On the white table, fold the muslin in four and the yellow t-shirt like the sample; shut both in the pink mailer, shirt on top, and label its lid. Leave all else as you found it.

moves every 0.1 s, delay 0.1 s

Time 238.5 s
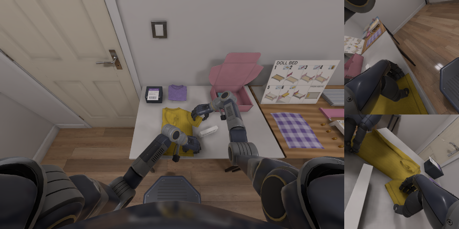C556 R546671357496600501400496506044t515517624i521576625m504576625r487576621l472579609e569618283 L526671302498600500400498506036t515479624i521428626m504428625r487427621l472425609e451631250 E500556

Rr500498500l500497500 Li500501500r500503500l500503500
R499503499t500506500i500497500m500498500r500494500l500494500 L498503500t500493499i500504499m500502499r500507500l500507500
R498503499t501513498i499494499m500496499 L497502500t501485497i500508498m500504499
R497503499t501523495i499489498m500494498l500496500 L496502499t502476493i500513497m500507498
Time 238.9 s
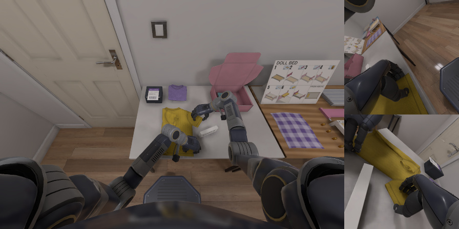C556 R546671357495600501400495506041t516518624i521574625m504575625r487572621l472575609e569618284 L526672302498600500400498506032t515476624i521430625m504429625r487432622l472430609e451631251 E500556

R496503498t502529492i499486497m500491498r500497500l500497500 L497502499t503473491i500514496m500508498r500502500l501502500
Rt501520494i500489498m500492499r500496500l500496500 L497501499i500511497m500507498r500503500l501503500
R498501498t500508498i500493499m500494500r500495500l500495500 L497501499t501491497i499508498m500506499r500504500l500504500
R498501499t499497502i500497500r500494500l500494500 L496502499t500494498m500504500r500504500l500505500
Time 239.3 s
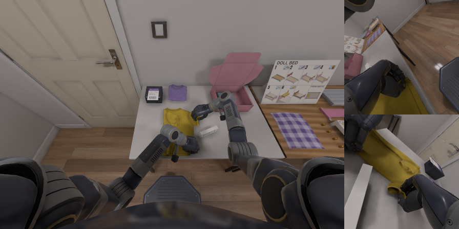C556 R545672356495600501400495505003t517545618i520562623m504565623r487568621l472570609e569618283 L525672302498600500400498506001t517455618i521440623m504437623r487436621l473434609e450631249 E500556

R497502499t499495503i500498501r500495500l501495500 L496502500t500495499i499508499r500504500l500504500
R497503499t499493503i500501501m500500501r500498500l501498500 L496503500t500496499m500502500r500504500l500504500
R497503499t499490504i500504502m500502502r500502500l500502500 L496504500m500502500l500503500
Rt499488503i501506502m500503502r500504500l500504500 L495504500t500496499i500508498m500502500r500503500l500503500
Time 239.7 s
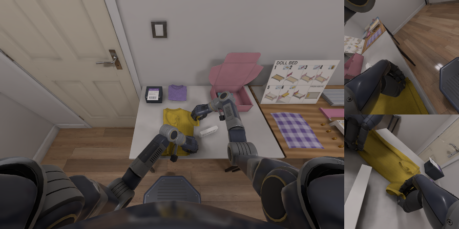C556 R544672357494600501400494506007t516539621i520559623m504563623r487563621l473565609e568618283 L524672302499600500400499506000t516456620i520441624m504440623r487441622l472439609e450631250 E500556

R497503499t499492503r500501500l500501500 L494504500t501494498i500509498m500503500
R497504499t499492502m500501501 L494504499t501491497i500510497m500504500r500502500
R497504499t499495502i500501501m500499501r500497500l500497500 L495504499t501487495i500512496m500505499r500502500l500502500
Rt500503500i500498500m500499500r500495500l500495500 L495504499t501485494i500514495m501505498r500502500
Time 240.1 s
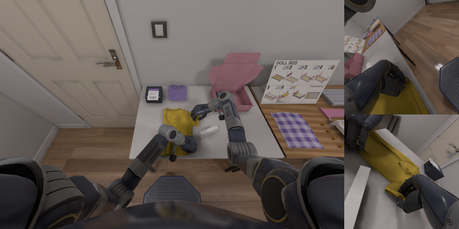C556 R543672357494600501400494506015t516534623i521563625m504564625r487564621l473567610e568618284 L523672303499600500400499506000t516456620i520441625m504442624r487443622l472442609e449631249 E500556

R497504499t501512496i499493498m500497499l500495500 L495505499t502484493i500515495m501505498r500502500l500502500
Rt502523491i499488496m500494498r500496500l500496500 L495505499t502483492i499516494m500506498r500502500l500502500
R496503499t502524490i499487496m500493498 L494505498t501482491i498517494m500506498r500502500
R497502499t502518492 L494505498m500507498r500502500
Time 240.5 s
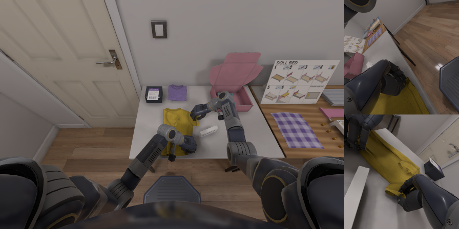C556 R542672357494600501400494505001t516543621i521558624m504559623r487559621l472561610e568618284 L522672303499600500400499506000t517455621i521441625m504443624r487446622l472444609e449631249 E500556

R497503499t503518492i500488496m500497499r500498500l500498500 L494504499t502481490i499518493l500501500
R497503499t503520491i500487496m501496499r500498500 Li500519493r500502500l500502500
R497503499r500497500l500497500 Lt502480490m501507497
R496504498t502521490i499486495m500495499
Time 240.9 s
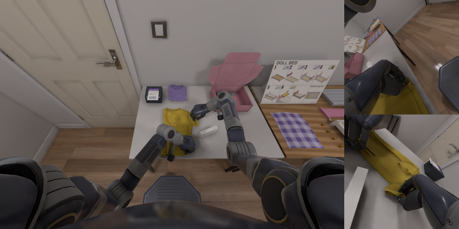C556 R541672357494600501400494506000t516543621i521558624m504557623r487557622l472559610e567618284 L521672303499600500400499506000t517454621i521442626m504444625r487448622l472446609e449631248 E500556

R496504498r500498500l500498500 L497504498r500501500
Ri499485494m500495498r500498500l500498500 Lt502481491i499519492m500508496r500501500l501501500
Rt503522489
R498503498
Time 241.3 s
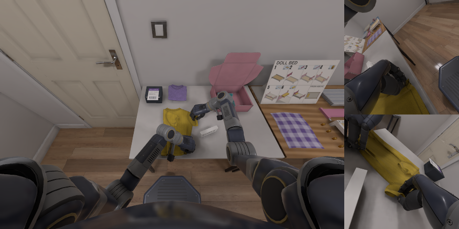C556 R540672357494600501400494506000t516543622i521558624m504556624r487554622l472556610e567618284 L521672303499600500400499506000t516453621i522447624m504444625r487449622l472447609e449631248 E500556

R498504498 Lt503481490i497512495m501509497r500501500l500501500
Lt503481490
Rm500495498 Lr500502500
Li498514494
Li498515493m500510496
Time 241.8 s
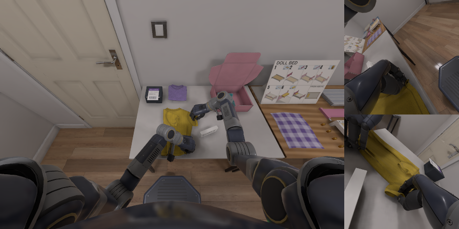C556 R540672357494600501400494506000t516543622i521558624m504555624r487554622l472556610e567619284 L521672303499600501400499506000t515452621i522447625m504444625r487450622l473448609e449631248 E500556

Lt503481490
Ll500501500
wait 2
R499502498t502520491i499486495m501496498 Lt504483492i499514494m501509496
R499501498t501516493i499488496m501497499 L498503499500500500500t503487495i499511496m501507497
R499498499500500499500t501513495i499490497m500498499r500499500l500499500 L498503499500499499500t503490496i499510496
R498494499500500498500t501511496 L498502499499499498500t502492497i499509497r500501499
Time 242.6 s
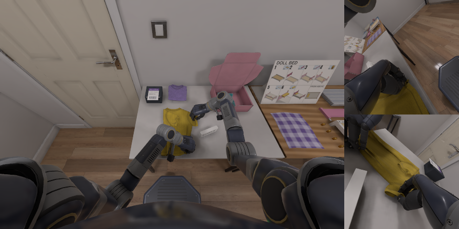C556 R540672357494600501400494506000t516543622i521558625m504555624r487554622l472556610e567619283 L520671303499600501400499506000t514452621i522447625m503444626r487450622l472449609e449631248 E500556

R497490499499500498500t501509497i500491498m500498500 L498501499499500498500t502493498i499508497m501506498
R496487499499500498500 L499500499500500498500t502494498
R495486500500500497500t500508497i500492497r500499500 L499498499500499497500t502495498r500501500l500501500
R493486499500499497500i499492497l500499500 L498498499499499497500
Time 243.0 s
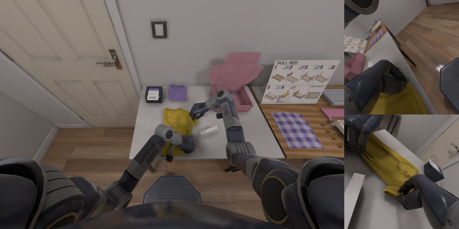C556 R539668357497600500400497506000t516542623i521557626m504555625r487553622l472555610e567619283 L520671302502600500400502505000t514452622i522447626m503444626r487451621l472449609e448631246 E500556

R492486499500499497500r500499500 L498497499499499496500t502495498i499507497
R492486499500499497500t500508497 L498497499500500495500
R490485499499499495500 L498497499500500494500
R487485500499500494500i500493498 L498497499500499493500t502495499
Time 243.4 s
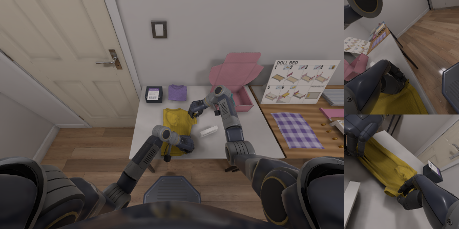C556 R536662357502600500400502504000t516542623i521557625m504555625r487552622l472554610e566618284 L520670302508600499400508504000t514453622i521447625m504445626r487452621l472450609e447631245 E500556

R484485500500500493500t500508498 L497497499500499493500
R483486499500499493500 L497497499500499492500t502495498
R482490500500499493500 L497497499500499492500i499507498r500501500
R482494500500499493500i499492497r500499500l501499500 L497498499500500492500l500501500
